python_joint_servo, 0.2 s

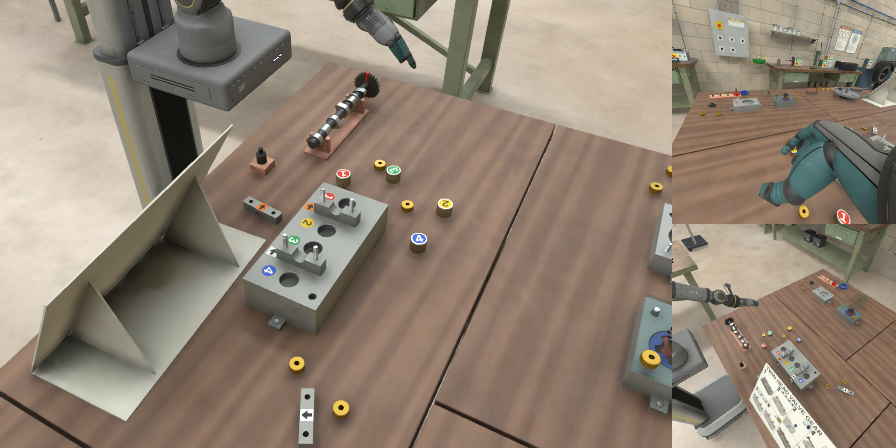R joints 2 6 -1 121 -41 4 95, 553 -5 1072, 43 43 -79, 70 -71 0, 29, tips 12 11 104, 12 68 105, 5 37 62. Torso joints 593. Base. Camera 907 -983 1635, -33 63 -70, 89 46 0
arm.servo_j([0.043, 0.103, -0.011, 2.106, -0.718, 0.064, 1.662])
arm.gripper.move(0.029)
arm.move_thumb(0.012, 0.011, 0.104)
arm.move_index(0.012, 0.068, 0.105)
arm.move_middle(0.005, 0.037, 0.062)
torso.move(0.593)
base.move(0.000, 0.000, 0.000)

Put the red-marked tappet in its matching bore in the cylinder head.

arm.servo_j([0.641, 0.112, 0.522, 2.144, -0.586, 0.014, 1.440])
arm.move_thumb(0.012, 0.010, 0.104)
